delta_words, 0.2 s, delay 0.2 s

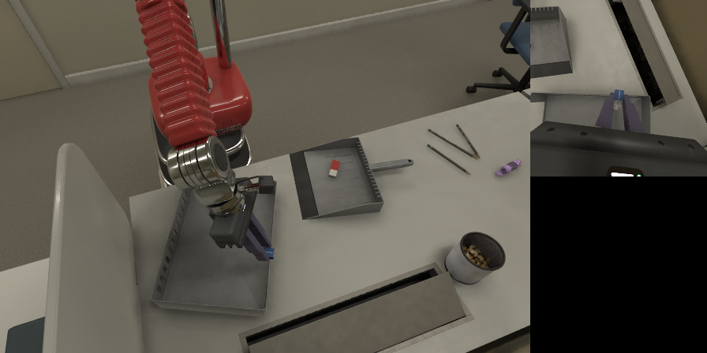R -19 657 306, 35 93 -11, -20 -4 -98, 19. Camera 791, -2 79 61, 100 2 0

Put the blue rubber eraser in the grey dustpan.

R right 70 down 5 away 77 tipaway 1 cw 5 close 19
